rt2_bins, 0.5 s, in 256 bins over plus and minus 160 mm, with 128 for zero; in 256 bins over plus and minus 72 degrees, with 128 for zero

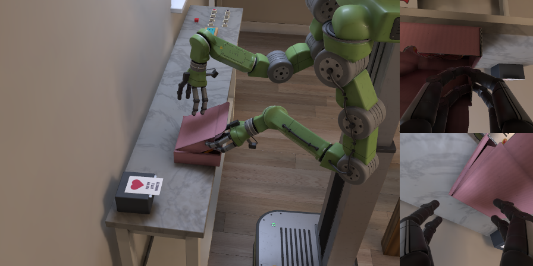R 532 -79 145, 17 14 -98, -57 82 2, 101, tips 18 -58 146, 18 58 147, -18 58 147, -18 -58 147. L 437 83 92, 84 -2 -55, 1 100 -2, 0, tips 20 1 143, 18 -8 145, -18 3 141, -18 15 148. Base. Camera 353 1304 1154, 8 -77 -64, -99 -10 0

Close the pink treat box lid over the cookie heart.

0 147 196 110 143 153 149 51 128 128 128 128 128 128 128 128 128 128 128 128 128 128 128 128 128 128 255 128 128 128 128 128 128 128 128 128 128 128 128 128 128 128
